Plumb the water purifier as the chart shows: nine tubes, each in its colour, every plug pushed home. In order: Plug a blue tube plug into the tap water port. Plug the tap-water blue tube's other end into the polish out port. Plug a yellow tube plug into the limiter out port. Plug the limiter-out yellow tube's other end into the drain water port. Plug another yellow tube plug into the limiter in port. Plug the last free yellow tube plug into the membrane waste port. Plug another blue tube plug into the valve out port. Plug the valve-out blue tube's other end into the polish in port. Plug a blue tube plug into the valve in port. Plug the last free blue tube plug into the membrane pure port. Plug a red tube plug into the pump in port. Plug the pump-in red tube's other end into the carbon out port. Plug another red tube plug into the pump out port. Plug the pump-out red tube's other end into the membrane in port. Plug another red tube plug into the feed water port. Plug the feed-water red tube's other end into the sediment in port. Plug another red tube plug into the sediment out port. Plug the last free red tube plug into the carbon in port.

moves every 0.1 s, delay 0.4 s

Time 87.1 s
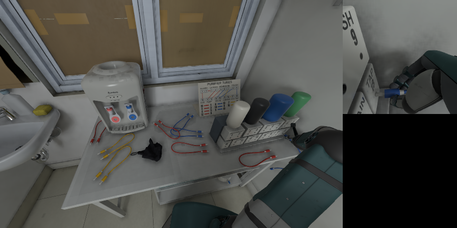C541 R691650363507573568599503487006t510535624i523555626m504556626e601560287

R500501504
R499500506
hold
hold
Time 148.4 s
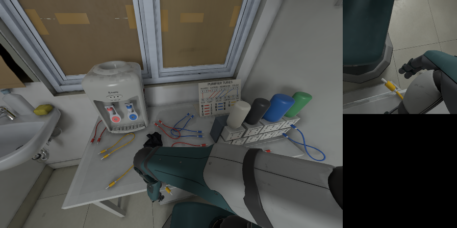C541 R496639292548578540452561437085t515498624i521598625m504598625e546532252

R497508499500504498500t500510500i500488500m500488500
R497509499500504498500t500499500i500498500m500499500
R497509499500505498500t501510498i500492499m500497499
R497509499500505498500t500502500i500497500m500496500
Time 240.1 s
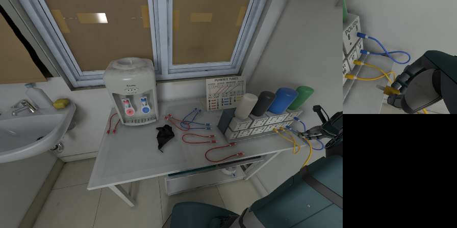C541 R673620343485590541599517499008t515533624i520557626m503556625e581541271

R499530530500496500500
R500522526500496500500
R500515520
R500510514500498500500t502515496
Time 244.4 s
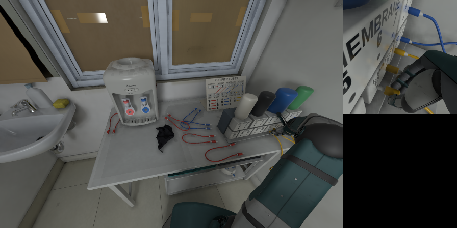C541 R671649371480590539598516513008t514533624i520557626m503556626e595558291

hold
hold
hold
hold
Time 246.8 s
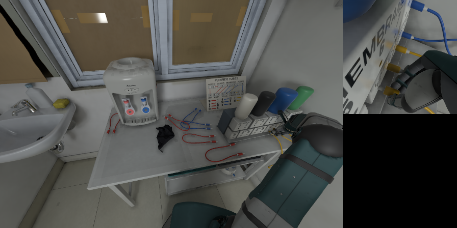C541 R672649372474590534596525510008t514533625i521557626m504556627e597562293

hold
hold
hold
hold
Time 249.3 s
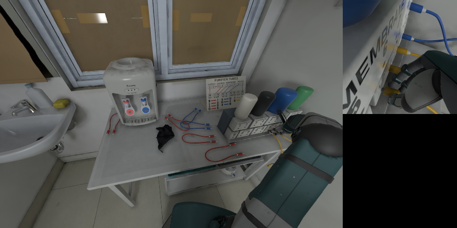C541 R671649374476589539597523509006t514534625i527554626m504555627e596561293

hold
R498502503
R498502503
hold
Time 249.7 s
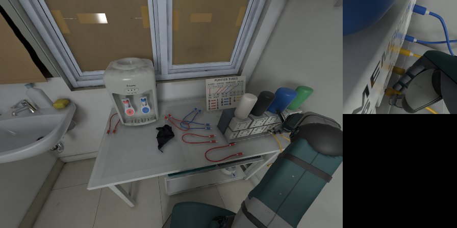C541 R670649376476589538597522510008t511534624i516557625m504557627e596561294

hold
hold
hold
hold
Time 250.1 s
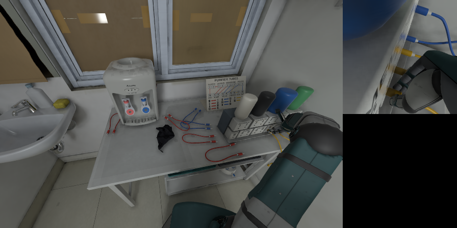C541 R670649376475589538597523510008t510534624i516557625m504557627e596562295

hold
hold
R499502500
R500502498500501500500
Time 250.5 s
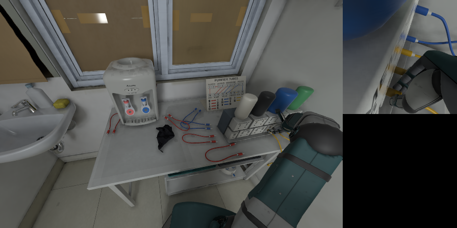C541 R670649376475589538597523510008t510534624i516557625m504557627e596562295

R500502498
R500502498500500500500
hold
hold
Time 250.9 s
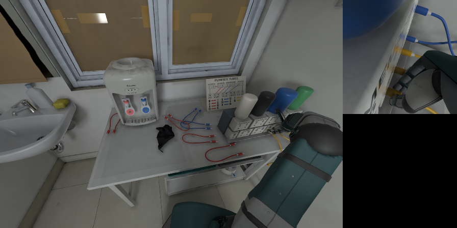C541 R670649376476589538597522510008t511534624i516557625m504557627e596561294

Rt503515496i502489497m500493497
R501502498t499500500i500499500m500499500
Rt500498500i499502500m500502500
R500502499t500497499i499504499m500504499
Rt501492499i500510499m500512498
Rt503490499i500510499m500509498
Rt503496500i502507500
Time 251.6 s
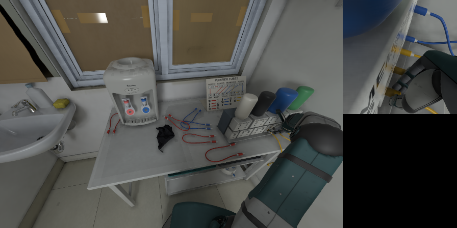C541 R671649375476589539597522509010t511533625i517557626m504558628e596561294

R500499500i504503500
R501495499i503502501m500502500
R503488497500501500500i502501501
R503482488498498499500t501500500i501501500
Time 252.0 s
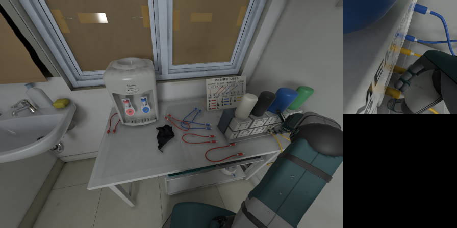C541 R671649375476589538597522509026t512525624i516565625m504567626e596561294

R502478475493492498500
R501479461488487497500
R500482451485482497500
R497489446484479496500
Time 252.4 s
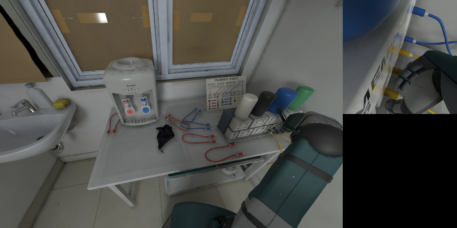C541 R671647375476589539597522509029t514525624i520569626m504569626e596560293

R495496444485478495500
R493510446489478491500
R490526451493479485500
R487539457497481479500
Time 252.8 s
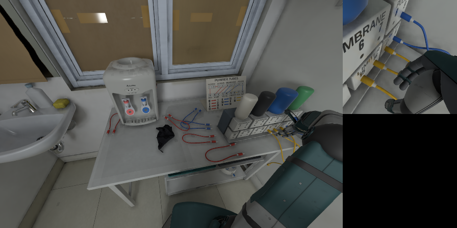C541 R671639359475595520595521523030t515525624i521569625m504569626e593554286

R485547464500484476500
R484551468500487475500
R485553469500488474500
R487554473498488472500
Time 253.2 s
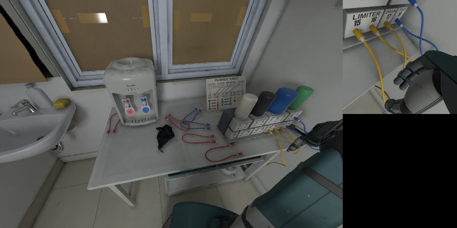C541 R668643335487599498586513549030t515525624i521569625m504569626e588546276

R491557480496487469500
R499556492494487468500
R508555507492487468500
R515552521490487469500
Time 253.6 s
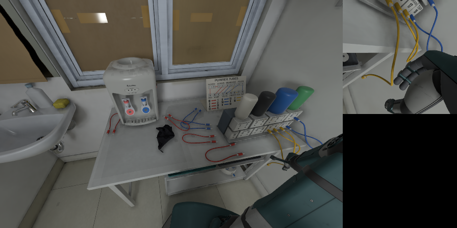C541 R663664321524597498573483566030t515525624i521569625m504570626e588545274

R520550531490488469500
R522548535490489469500
R523549536490491469500
R521544533491494472500
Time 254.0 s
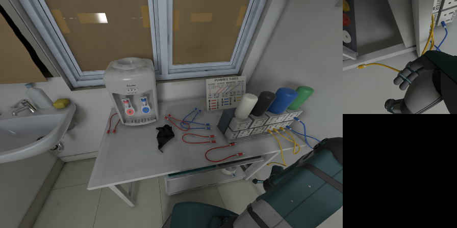C541 R664687317565576499545462581030t515525624i521569625m504570626e609568286

R516535528493496477500
R510522520496498485500
R504510510498499493500
R501502505
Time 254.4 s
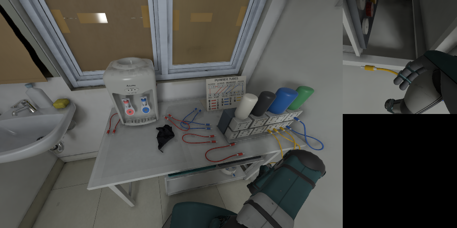C541 R674707330592540502514463592030t515525624i521569625m504570626e619604298

hold
hold
hold
hold
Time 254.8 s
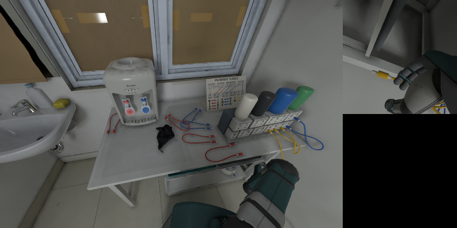C541 R679716338598517503503469595030t515525624i521569625m504570626e618624300

hold
R500500501
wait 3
R500504509499499501500
R501509520498497501500
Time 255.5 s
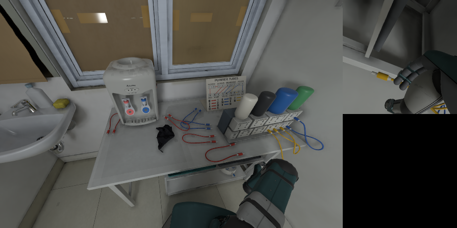C541 R679716338598517503503468595030t515525624i521569625m504570626e617624301

R506510527498497502500
R512509528498497503500
R516503520499499503500
R517498508500501502500
R515496502
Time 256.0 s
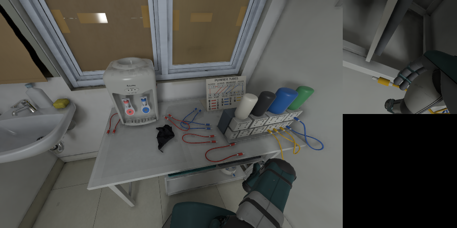C541 R680718343598518505501470595030t515525624i521569625m504570626e616626302

R510497501500501500500
R505498500
hold
hold
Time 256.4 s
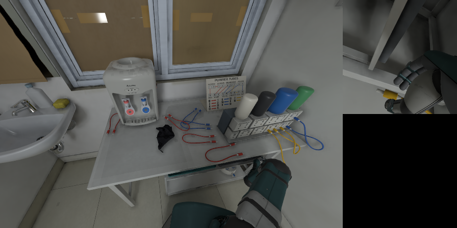C541 R686720351598521506501471596030t515525624i521569625m504570626e615628303

hold
R500500500
hold
R500501499
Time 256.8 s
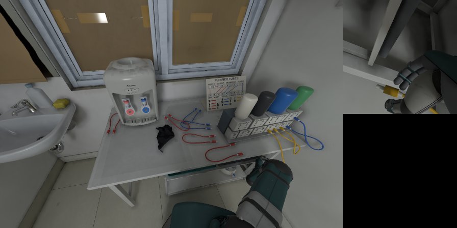C541 R689719351598521505502471596030t515525624i521569625m504570626e616628302

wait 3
R501499501499500501500
R502499501498500502500t500504500i500496500m500494499
R502499501499500502500
Rt500504500i500496500m500495500
Rt500503500i500496500m500496500
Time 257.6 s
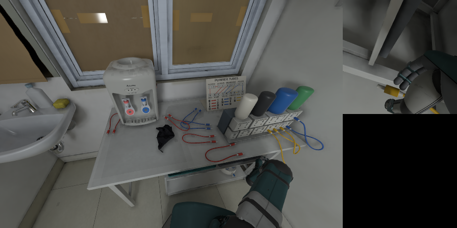C541 R689719350598521505502471596030t515525624i521569625m504570626e616629302

Rt500503500i500496500m500496500
Rt500503500i500496500m500495500
Rt500503500i500496500m500495500
Rt500503500i500496500m500495500
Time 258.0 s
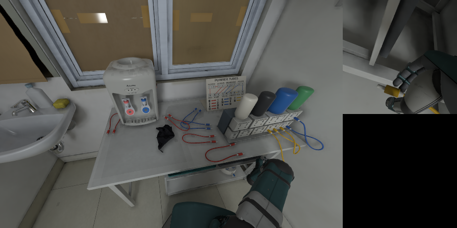C541 R690719351597524504503473596021t515529624i521565625m504564625e616627302

Rt500504500i500496500m500495500
Rt500499500m500495500
Rt500503499i500498499m500500499
Rt500508498i500497499m500500499
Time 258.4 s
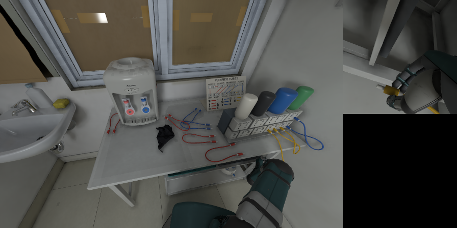C541 R690719351597524504503473596012t515532624i521560625m504558625e616627302

hold
Ri500496499m500498499
Rt501507498i500494498m500497499
Rm500496499
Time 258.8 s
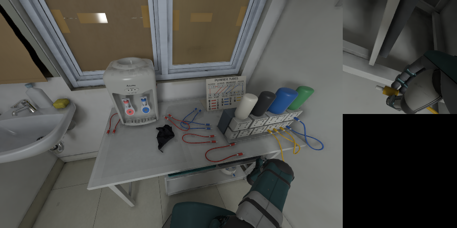C541 R690719351597524504503473596011t515532624i521558625m504555625e616627302

hold
hold
R498494493500501502500t501511497i499492497m501497498
R497486486500502505500t501514496i499490497m501496498
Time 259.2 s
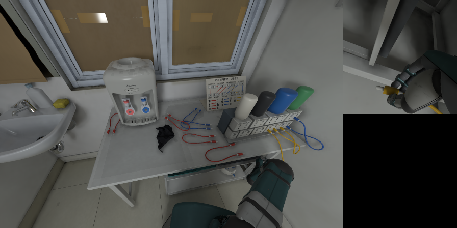C541 R690719351597524504503473596009t515534624i521559625m504556625e616627302

R495478479501503508500t501515495i499490496
R494473475501504510500
R493468474502504511500i499489496m500495498
R493464475503505513500t502515495
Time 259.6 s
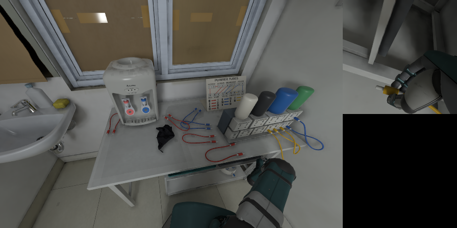C542 R689717349597526503504473596008t515534624i521558625m504555625e616625302

R492460477503505515500
R490455480503505517500
R489452483503506518500
R488450485504506519500
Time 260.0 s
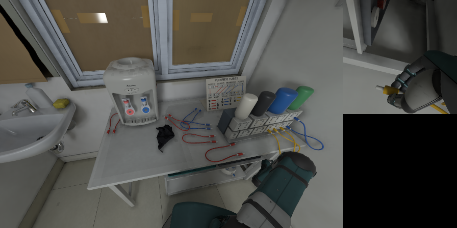C541 R686706339592540499513471595007t515534624i521558625m504555625e618606299

R488448486504507520500
R488447487504508520500
R487447488503508520500
R487448489503509521500
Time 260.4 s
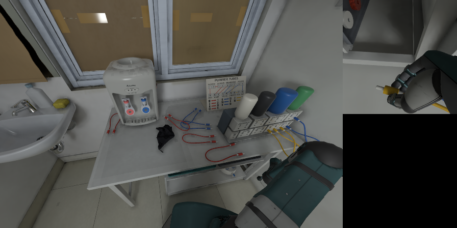C541 R680687331579561496527472592007t515534624i520558625m504555625e613579292

R488447491503510522500
R489447495502511522500
R490446500502511522500
R490447504501512523500
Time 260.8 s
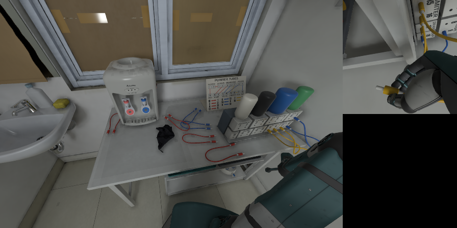C541 R674666326557582492545477586007t515534624i520558625m504555625e598554281

R491448510502515524500
R492451516504519525500
R494461520506523523500
R496471522508527520500
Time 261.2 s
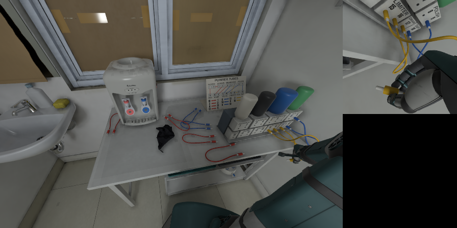C541 R668644325528595489563491577007t515534624i520558625m504555625e581541270

R499481523511529517500
R502487524513531513500
R508492527516530508500
R517495530518527503500
